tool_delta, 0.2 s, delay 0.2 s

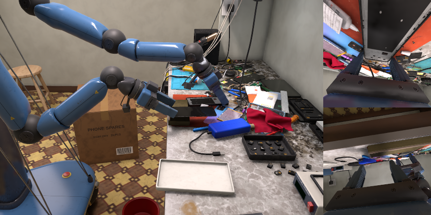R 34 410 774, 86 51 4, -5 0 100, 69. L 242 451 942, 56 83 2, -10 4 99, 75. Camera 474, 0 47 88, 100 0 0

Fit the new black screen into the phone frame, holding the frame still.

R498580513497500498486 L500500501500500500497
